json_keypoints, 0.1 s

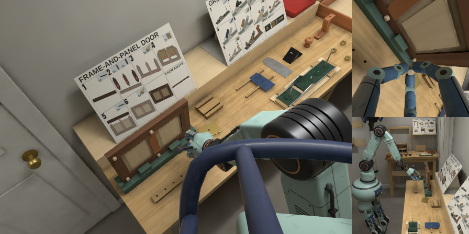R 500 134 1010, 68 22 -70, 61 -70 37, 9, tips 0 -12 146, 11 6 146, -11 6 146. Base. Camera 26 263 1890, 56 -11 -82, -32 -94 -10
{"arm": {"points": [418.7, 107.9, 1094.7, 491.2, 144.0, 1005.0, 508.6, 123.9, 1015.6], "thumb": [0.0, -11.5, 146.1], "index": [11.0, 6.3, 145.9], "middle": [-11.1, 6.0, 145.9]}, "base": [0.0, 0.0, 0.000]}

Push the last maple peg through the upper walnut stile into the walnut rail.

{"arm": {"points": [415.1, 88.0, 1099.6, 511.2, 127.8, 1038.9, 521.0, 112.9, 1048.0], "thumb": [0.0, -7.5, 144.1], "index": [4.3, 3.0, 142.7], "middle": [-5.6, 3.1, 142.9]}, "base": [-0.1, 0.1, 0.000]}
